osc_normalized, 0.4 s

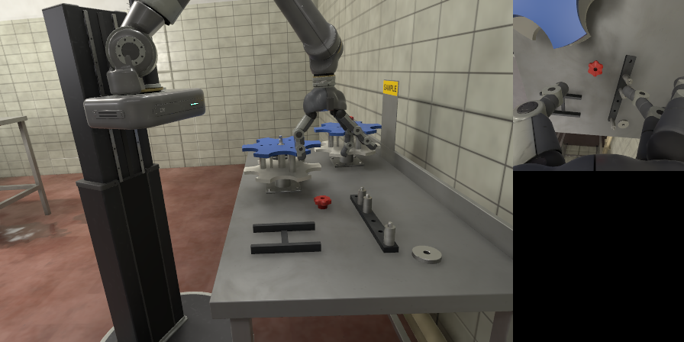R 510 219 173, 1 0 -100, 85 53 1, 99, tips 0 -67 176, 30 124 157, 0 55 178, -30 123 158. Base. Camera 775 -623 401, -48 82 -30, 87 48 -7

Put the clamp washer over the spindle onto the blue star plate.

[0.576, -0.362, -0.163, -0.010, 0.002, 0.573, 0.09, 0.000, 0.060, -0.002, 0.000, 0.000, 0.000, 0.000, -0.073, -0.068, 0.000, 0.000, 0.000, 0.000, 0.000, 0.000]
